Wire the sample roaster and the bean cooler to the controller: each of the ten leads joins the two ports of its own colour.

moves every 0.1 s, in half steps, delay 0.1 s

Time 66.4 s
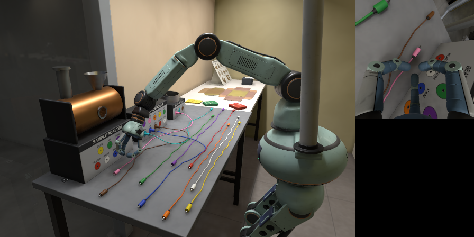C520 R443622465465581452406470518020t500482633i516509632m484509632e530514490

R486524481
R472546466
R472554466
R482546476
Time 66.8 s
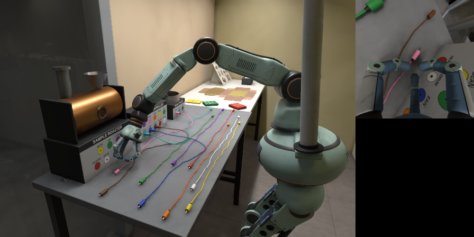C520 R439629460466581452406471518020t500482633i516509632m484509632e527523487

R492534490
R496522495t500505500i496498500m504498500
R499512497
R498510499t500505500i496498500m504498500
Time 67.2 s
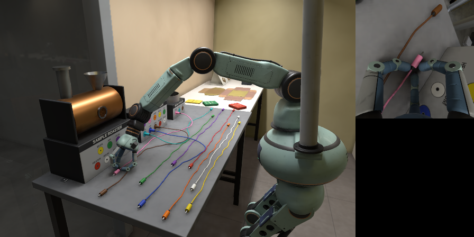C520 R437635458466581452406471518016t500484632i514508633m486508632e525527487

R498510499t500504500i496498500m504498500
Rt500504500i498499500m504498500
Rt500499500i500499500m504498500
Rm504497500
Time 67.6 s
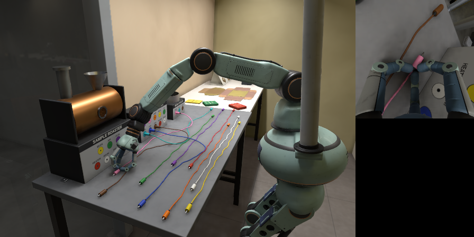C520 R438635458466581452406471518009t500488632i512508633m490506632e525527487

Ri500499500m504497500
Rm500499500
Rt500502499i496498497m503498497
R500500500t500503499i494498497m504498496
